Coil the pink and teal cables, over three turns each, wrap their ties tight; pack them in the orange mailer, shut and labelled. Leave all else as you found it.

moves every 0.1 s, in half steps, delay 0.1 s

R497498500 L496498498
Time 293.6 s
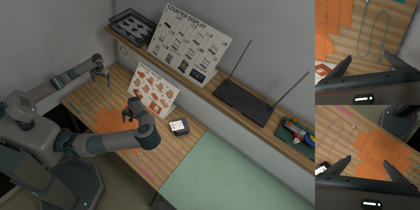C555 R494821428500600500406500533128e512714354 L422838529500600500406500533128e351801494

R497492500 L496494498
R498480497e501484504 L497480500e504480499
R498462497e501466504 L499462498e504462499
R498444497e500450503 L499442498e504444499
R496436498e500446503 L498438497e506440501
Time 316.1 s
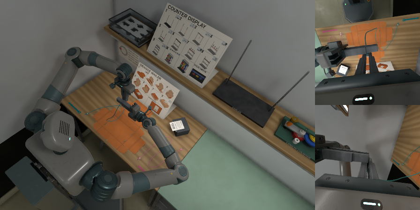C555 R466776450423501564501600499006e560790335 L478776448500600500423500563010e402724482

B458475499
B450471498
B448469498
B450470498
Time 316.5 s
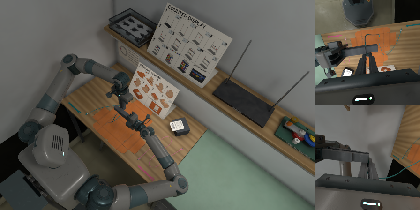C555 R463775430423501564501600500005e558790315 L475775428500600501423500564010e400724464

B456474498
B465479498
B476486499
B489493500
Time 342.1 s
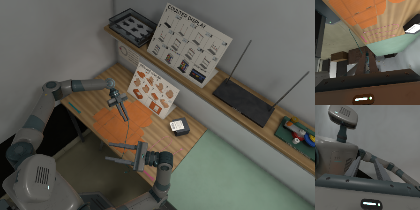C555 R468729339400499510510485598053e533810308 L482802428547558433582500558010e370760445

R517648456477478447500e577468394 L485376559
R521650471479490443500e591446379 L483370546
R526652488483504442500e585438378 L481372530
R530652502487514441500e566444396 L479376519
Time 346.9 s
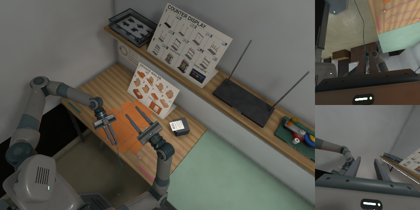C555 R489724393431486571572473564053e533810310 L471794379547558433582500557010e355751445

R405542379490440497500e483526491 L572504566
R420570387483442488500e494522482 L567488572
R434596399476448483500e502518473 L562474576500496500500
R454616422472458474500e510514464 L556458581500492500500
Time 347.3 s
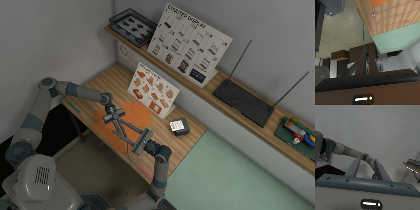C555 R473731374411491545546477586053e530814308 L483794391547558433582500557010e366753445

R472628441469468471500e516508459 L548442584502490499500
R490630467470480468500e522502460 L538422582502490499500
R503626490471492467500e523498462 L529404576502490499500
R517614515476504466500e524494469 L519390566500490500500
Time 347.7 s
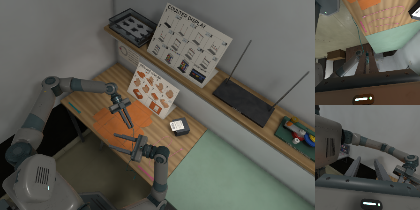C555 R468753365405513529528488595053e532816302 L492784406550558435579500561010e372750445

R525602532481514469500e519492472 L510382555500490500500
R531586549486524475500e514496476 L505386536500490500500
R535568561490530480500e508500481 L504390518502490499500
R538546569496536488500e501506489 L501394494500490500500
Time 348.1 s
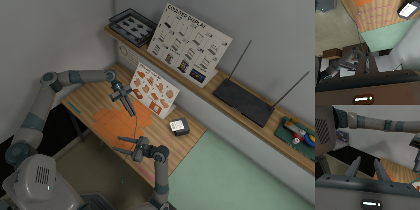C555 R473770371411531534534494594053e535816296 L494765415554558439575500566010e374740445

R537524570500538497500 L492392473500490500500
R532502567505536506500 L482396448500490500500
R527484560510534513500 L471402427500492500500
R521472550511530517500 L460420407500492500500e460448491
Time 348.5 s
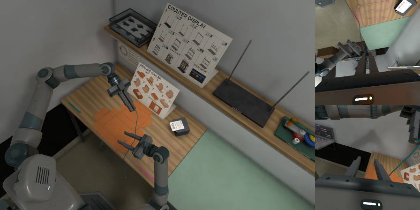C555 R479774383421532552553494585053e534817294 L493747410557558442571500571010e372730444

R514466537512526521500 L452440393497492500500e454454490
R508462527512520526500 L447466384486492505500e455468492
R504462518514514527500 L446492382473490514500e462492497
R499466508512508526500 L445520383452490517500e460526504
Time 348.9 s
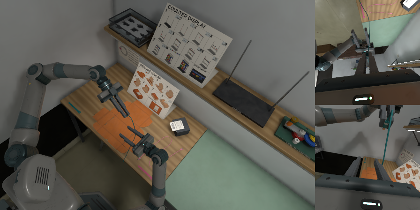C555 R482769390426518565565496576053e530822293 L484738392560557444567503574010e364722442

R497470502510504523500 L446546388439488517500
R495476496509500518500 L449572398430488514500
R492482493508498514500 L454590412430488511500
R495488494507498509500 L464608434440486504500e454626506
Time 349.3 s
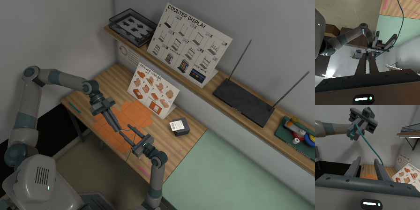C555 R481764391426504567567500574053e524827293 L475746374560541431559535572010e356728443

R495494494506498505500e487510503 L477614454455486494500e454632500
R496496495e488508504 L490600477477484477500e458636492
R499496496502498503500 L501578494496484465500e465642484
L512556509507484454500e468636479
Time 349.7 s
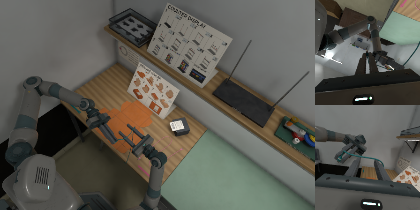C555 R481763390425500566566500575053e521829293 L472764367567520429556549566010e347751444

R500498497 L518544514510486451500e479636473
R500498497503498500500 L524536522514490453500
L528532526518492458500
R499498496501498502500 L531522529524496466500
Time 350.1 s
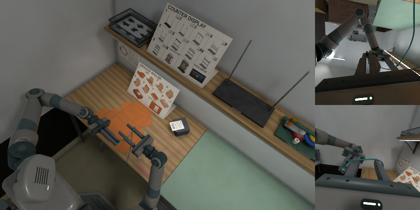C555 R481763390425499566566500575053e521830294 L475772370576504435562528573010e343774440

R499498496 L532516531526498472500
L523508523521500481500
L511502511513500490500
hold
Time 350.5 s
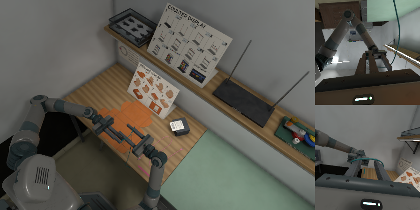C555 R481763390424498565565500576053e520830294 L480775375576500436564508576010e346786436

hold
hold
L500500497
hold
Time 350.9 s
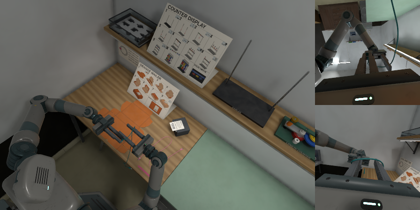C555 R480763390424498565565500576053e520830294 L480775376577501436564507577010e346786436

hold
hold
hold
hold
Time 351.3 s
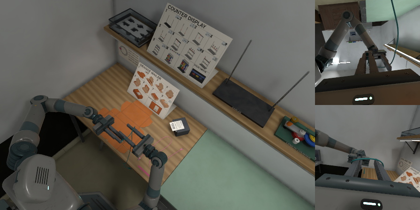C555 R481763390424498565565500576053e520830294 L480775376577501436564507576010e346786436

hold
hold
hold
hold
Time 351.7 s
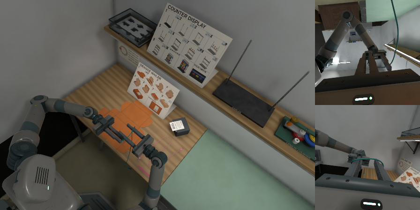C555 R481763390424498565565500576053e520830294 L480775376577501436564507576010e346786436

R528498473500500500490 L462498510
R556498449502500499490 L423496522
R580500430503500498496 L397484527
R582498426509498495500e529496442 L394466517
